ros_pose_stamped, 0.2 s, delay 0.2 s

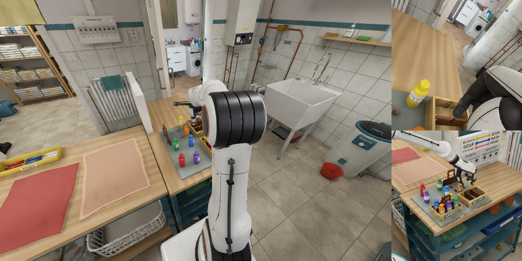R 684 -215 124, 7 -2 -100, 89 -44 7, 24, tips 21 34 177, 21 98 178, 9 61 101, -14 57 91, -30 56 83. Base. Camera 16 117 670, 67 -35 -65, -46 -89 0
pose: {position: {x: 0.6841, y: -0.2152, z: 0.1236}, orientation: {x: 0.849, y: 0.528, z: 0.022, w: 0.027}}
gripper: {position: 0.0239}
thumb: {thumb_x: 0.0213, thumb_y: 0.0344, thumb_z: 0.1766}
index: {index_x: 0.0214, index_y: 0.0980, index_z: 0.1780}
middle: {middle_x: 0.0094, middle_y: 0.0614, middle_z: 0.1012}
ring: {ring_x: -0.0143, ring_y: 0.0571, ring_z: 0.0915}
little: {little_x: -0.0303, little_y: 0.0556, little_z: 0.0826}
base: {forward: 0.0000, left: 0.0000, turn_left: 0.000}

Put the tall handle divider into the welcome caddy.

pose: {position: {x: 0.6892, y: -0.1699, z: 0.1389}, orientation: {x: 0.914, y: 0.405, z: 0.011, w: 0.031}}
gripper: {position: 0.0223}
thumb: {thumb_x: 0.0212, thumb_y: 0.0355, thumb_z: 0.1761}
index: {index_x: 0.0214, index_y: 0.0970, index_z: 0.1780}
middle: {middle_x: 0.0087, middle_y: 0.0614, middle_z: 0.1054}
ring: {ring_x: -0.0137, ring_y: 0.0571, ring_z: 0.0935}
little: {little_x: -0.0302, little_y: 0.0565, little_z: 0.0838}
